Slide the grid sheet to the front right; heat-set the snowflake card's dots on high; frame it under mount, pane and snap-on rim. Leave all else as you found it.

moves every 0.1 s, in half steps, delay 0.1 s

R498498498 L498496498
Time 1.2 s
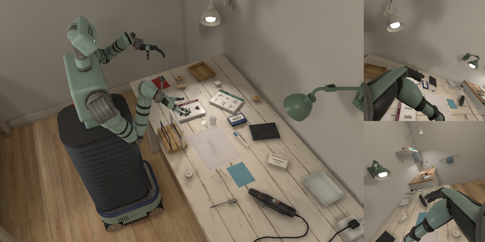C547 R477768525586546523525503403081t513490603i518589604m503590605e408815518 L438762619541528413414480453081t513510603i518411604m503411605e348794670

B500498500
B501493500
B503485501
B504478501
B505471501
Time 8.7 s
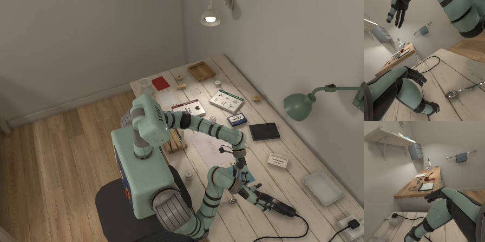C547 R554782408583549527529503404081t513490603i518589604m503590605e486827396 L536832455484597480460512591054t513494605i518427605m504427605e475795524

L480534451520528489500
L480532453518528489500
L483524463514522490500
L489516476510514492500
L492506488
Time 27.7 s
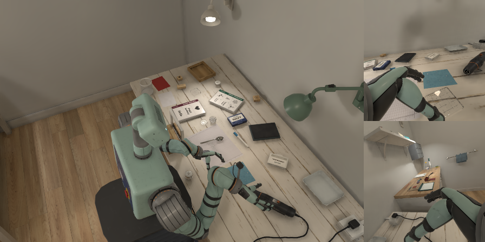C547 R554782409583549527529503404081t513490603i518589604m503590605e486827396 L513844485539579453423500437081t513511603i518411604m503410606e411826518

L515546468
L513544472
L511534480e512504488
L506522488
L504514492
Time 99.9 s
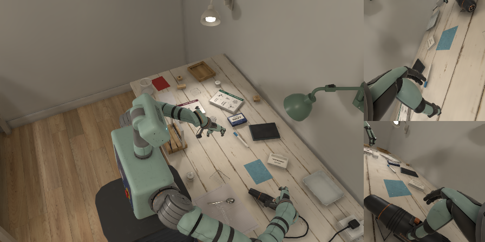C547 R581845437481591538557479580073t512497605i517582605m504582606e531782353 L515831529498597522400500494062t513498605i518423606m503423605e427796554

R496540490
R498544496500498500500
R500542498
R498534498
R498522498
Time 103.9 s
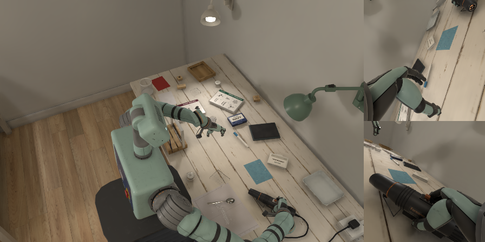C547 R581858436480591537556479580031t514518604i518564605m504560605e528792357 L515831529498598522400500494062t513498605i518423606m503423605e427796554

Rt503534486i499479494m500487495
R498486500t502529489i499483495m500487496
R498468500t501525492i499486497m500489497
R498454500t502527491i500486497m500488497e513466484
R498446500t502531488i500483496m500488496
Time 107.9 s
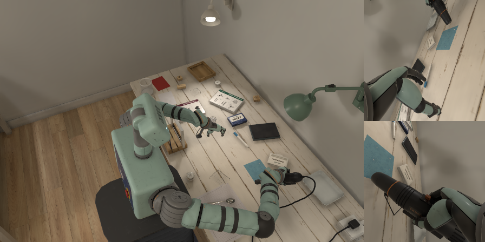C547 R593831454545589491545486588028t514520604i517562605m504559605e541768372 L515831529498598522400500494062t513498605i518423606m503423605e427796554

hold
hold
hold
hold
hold
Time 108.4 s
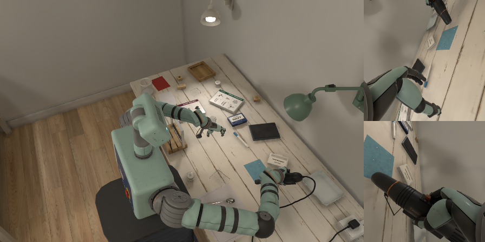C547 R593831454545589491545486588028t514520604i517562605m504559605e541768372 L515831529498598522400500494062t513498605i518423606m503423605e427796554

hold
hold
hold
hold
hold
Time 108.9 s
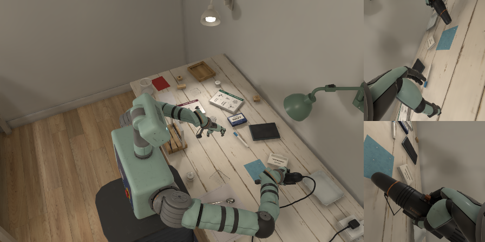C547 R593831454545589491545486588028t514520604i517562605m504559605e541768372 L515831529498598522400500494062t513498605i518423606m503423605e427796554

hold
hold
hold
hold
hold
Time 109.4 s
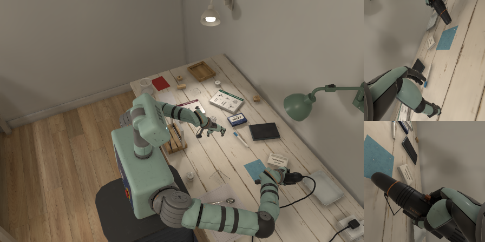C547 R593831454545589491545486588028t514520604i517562605m504559605e541768372 L515831529498598522400500494062t513498605i518423606m503423605e427796554

hold
hold
hold
hold
Ri500481495m500486495
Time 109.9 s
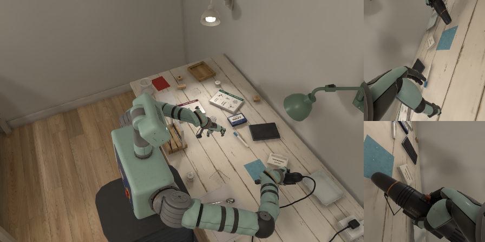C547 R593831454545589491545486588028t514520604i517562605m504559605e541768372 L515831529498598522400500494062t513498605i518423606m503423605e427796554

hold
hold
hold
hold
hold
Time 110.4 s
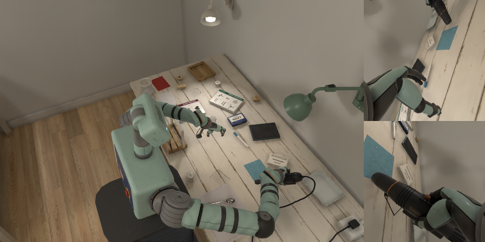C547 R593831454545589491545486588028t514520604i517562605m503559605e541768372 L515831529498598522400500494062t513498605i518423606m503423605e427796554

hold
hold
hold
hold
hold
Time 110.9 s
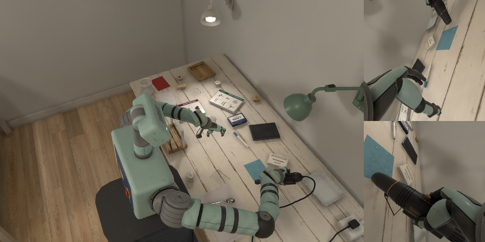C547 R593831454545589491545486588028t514520604i517562605m503559605e541768372 L515831529498598522400500494062t513498605i518423606m503423605e427796554

hold
hold
hold
hold
hold
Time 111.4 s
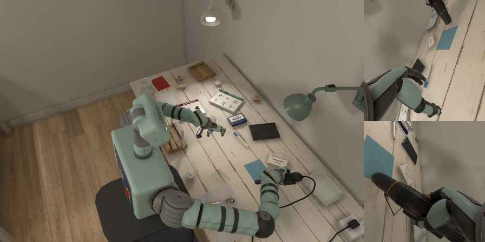C547 R593831454545589491545486588028t514520604i517562605m503559605e541768372 L515831529498598522400500494062t513498605i518423606m503423605e427796554

hold
hold
hold
hold
hold
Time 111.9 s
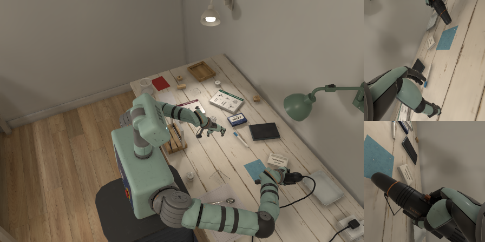C547 R593831454545589491545486588028t514520604i517562605m503559605e541768372 L515831529498598522400500494062t513498605i518423606m503423605e427796554

hold
hold
hold
hold
hold
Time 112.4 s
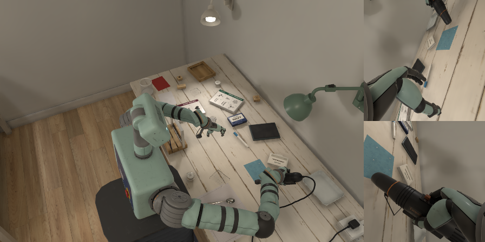C547 R593831454545589491545486588028t514520604i517562605m503559605e541768372 L515831529498598522400500494062t513498605i518423606m503423605e427796554

hold
hold
hold
hold
hold
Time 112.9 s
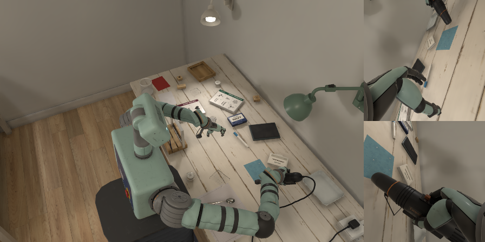C547 R593831454545589491545486588028t514520604i517562605m503559605e541768372 L515831529498598522400500494062t513498605i518423606m503423605e427796554

hold
hold
hold
hold
hold
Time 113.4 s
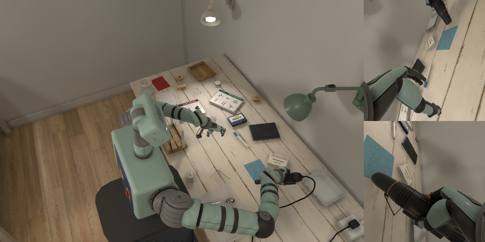C547 R593831454545589491545486588028t514520604i517562605m503559605e541768372 L515831529498598522400500494062t513498605i518423606m503423605e427796554

hold
hold
hold
hold
hold
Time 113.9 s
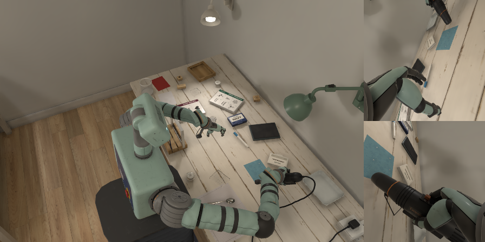C547 R593831454545589491545486588028t514520604i517562605m503559605e541768372 L515831529498598522400500494062t513498605i518423606m503423605e427796554

hold
hold
hold
hold
hold
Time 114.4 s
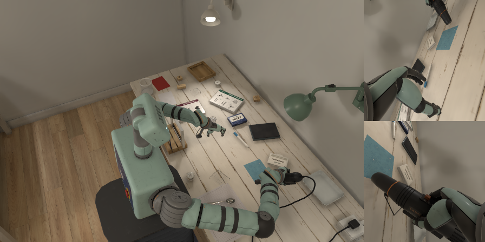C547 R593831454545589491545486588028t514520604i517562605m503559605e541768372 L515831529498598522400500494062t513498605i518423606m503423605e427796554

hold
hold
Rt502536483i500481495
hold
hold
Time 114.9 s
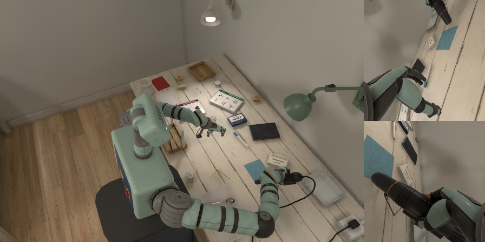C547 R593831454545589491545486588028t514520604i518562605m503559605e541768372 L515831529498598522400500494062t513498605i518423606m503423605e427796554

hold
hold
hold
hold
hold
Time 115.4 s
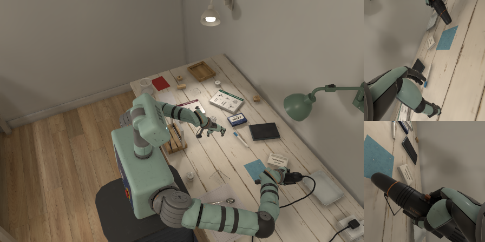C547 R593831454545589491545486588028t514520604i518562605m503559605e541768372 L515831529498598522400500494062t513498605i518423606m503423605e427796554

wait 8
R512498508500498498500
R525502519e505498536
R529502521
R529500519
R516496511
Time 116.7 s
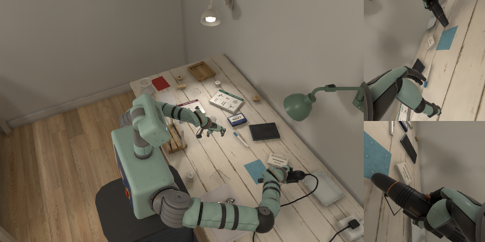C547 R599833458546588491544486589028t514520604i518562605m503559605e542768379 L515832529498598522400500494062t513498605i518423606m503423605e427796554

R502494502
hold
hold
hold
hold
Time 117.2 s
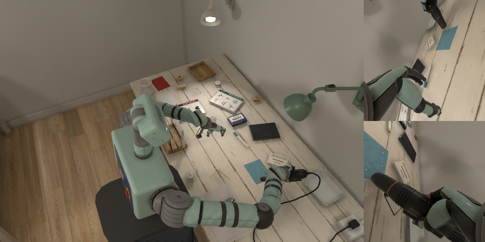C547 R600833459546588492544486589028t514520604i518562605m503559605e542768380 L515831530498598522400500494062t513498605i518423606m503423605e427796554

hold
hold
hold
hold
hold
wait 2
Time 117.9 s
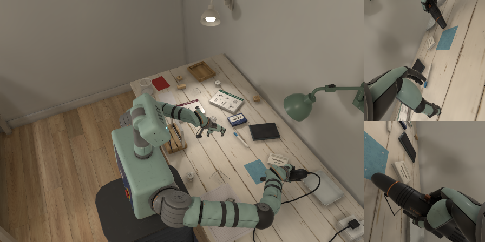C547 R600833459546588492544486589028t514520604i518562605m503559605e542768380 L515831529498598522400500494062t513498605i518423606m503423605e427796554

hold
hold
hold
hold
hold
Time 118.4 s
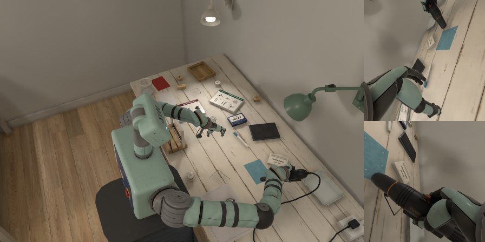C547 R600833459546588492544486589028t514520604i518562605m503559605e542768380 L515831529498598522400500494062t513498605i518423606m503423605e427796554

hold
hold
hold
hold
hold
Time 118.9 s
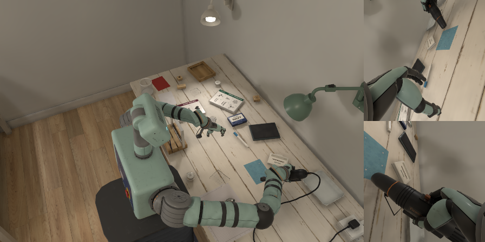C547 R600833459546588492544486589028t514520604i518562605m503559605e542768380 L515831529498598522400500494062t513498605i518423606m503423605e427796554

hold
hold
hold
hold
hold
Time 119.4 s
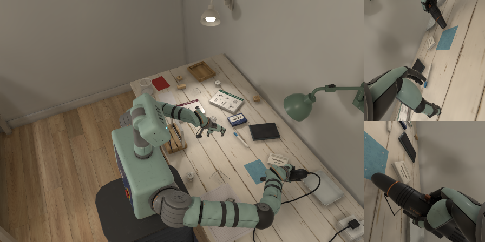C547 R600833459546588492544486589028t514520604i518562605m503559605e542768380 L515831529498598522400500494062t513498605i518423606m503423605e427796554

hold
hold
hold
hold
hold
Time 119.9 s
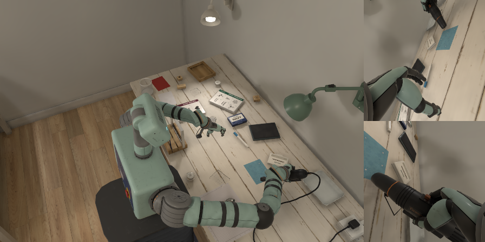C547 R600833459546588492544486589028t514520604i518562605m503559605e542768380 L515831529498598522400500494062t513498605i518423606m503423605e427796554

hold
hold
hold
hold
hold
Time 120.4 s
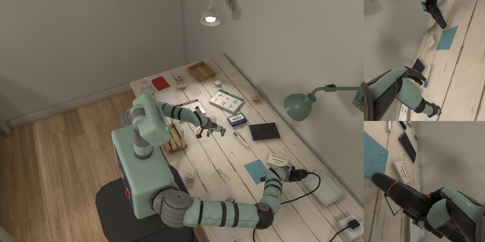C547 R600833459546588492544486589028t514520604i518562605m503559605e542768380 L515831529498598522400500494062t513498605i518423606m503423605e427796554

hold
hold
hold
hold
hold
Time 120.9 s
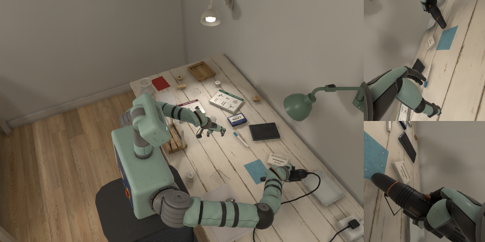C547 R600833459546588492544486589028t514520604i518562605m503559605e542768380 L515831529498598522400500494062t513498605i518423606m503423605e427796554

hold
hold
hold
hold
hold
